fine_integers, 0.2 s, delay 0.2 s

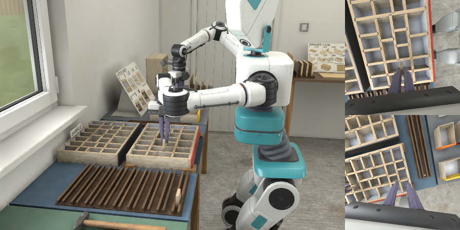R 417 -194 179, 0 1 -100, -37 -93 -1, 30. L 432 85 94, -1 1 -100, -100 -2 1, 9. Base. Camera 151 1437 666, 17 -93 -32, -98 -18 0
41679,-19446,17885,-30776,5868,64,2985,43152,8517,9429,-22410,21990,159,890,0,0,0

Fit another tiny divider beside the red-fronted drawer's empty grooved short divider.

40760,-28898,21024,-30393,7804,100,2985,43348,8167,9051,-22410,21984,-1,0,-3,2,1
